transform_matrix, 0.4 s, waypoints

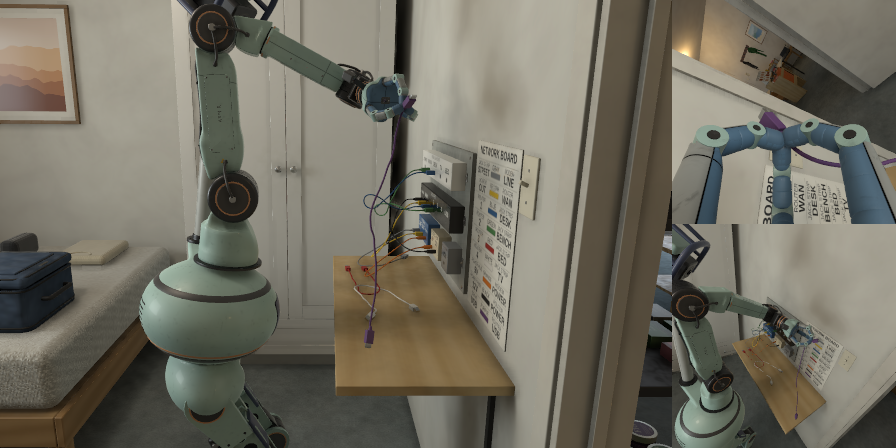R 290 -287 1341, 8 -98 -17, -2 17 -99, 0, tips 0 -8 131, 8 2 134, -8 2 134. Base. Camera -144 -1226 1344, 29 93 -23, 96 -30 1
matrix: -0.997 -0.015 0.081 0.290 -0.082 0.168 -0.982 -0.287 0.001 -0.986 -0.168 1.341; gripper: 0.000; thumb: 0.000 -0.008 0.131; index: 0.008 0.002 0.134; middle: -0.008 0.002 0.134
base: 0.000 0.000 0.000

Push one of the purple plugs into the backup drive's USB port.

gripper: 0.003; thumb: 0.000 0.001 0.124; index: -0.011 -0.006 0.117; middle: 0.012 -0.007 0.117
